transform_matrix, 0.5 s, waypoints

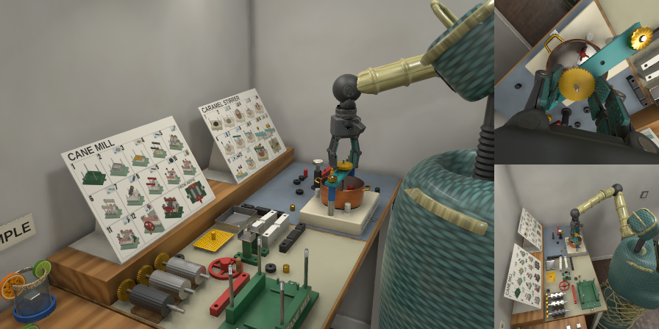R 589 -219 183, -1 0 -100, 46 89 0, 55. Base. Camera -284 712 632, 79 -51 -34, -55 -83 -3
matrix: -0.890 0.456 -0.009 0.589 0.456 0.890 0.005 -0.219 0.010 0.000 -1.000 0.183; gripper: 0.055
base: 0.000 0.000 0.000

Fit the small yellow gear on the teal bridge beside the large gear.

matrix: -0.892 0.452 -0.007 0.590 0.452 0.892 0.002 -0.218 0.007 -0.002 -1.000 0.191; gripper: 0.067
